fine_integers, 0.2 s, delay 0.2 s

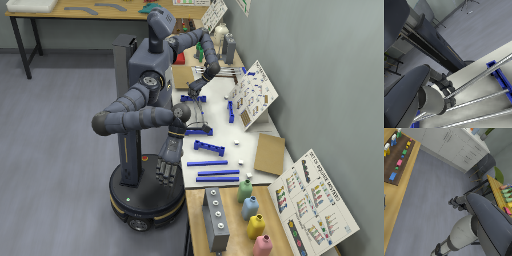R 285 -645 343, 0 0 -100, -10 -100 0, 96, tips 15 -12 123, 21 106 124, 4 106 125, -13 107 122, -28 104 102. L 244 214 114, 2 1 -100, 92 40 2, 7, tips 15 -35 125, 24 -58 126, 7 -57 125, -10 -41 60, -21 -40 55. Base. Camera 418 -1441 1222, -8 77 -63, 98 16 8
28512,-64526,34347,-31340,1498,22,9600,1496,-1205,12306,2111,10566,12423,396,10634,12532,-1254,10670,12162,-2815,10437,10222,24393,21399,11393,17112,26157,276,713,1487,-3540,12477,2413,-5792,12569,675,-5714,12549,-1029,-4123,6042,-2117,-4030,5510,0,0,0

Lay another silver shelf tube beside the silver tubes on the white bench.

28508,-64535,34354,-31333,1498,19,9600,1492,-1200,12307,2112,10562,12425,393,10631,12533,-1256,10666,12164,-2816,10434,10224,22855,15429,6466,19248,24397,-230,0,1424,-4080,12347,2353,-5525,12436,628,-5433,12460,-1051,-4143,6031,-2060,-4031,5500,-1,0,-3
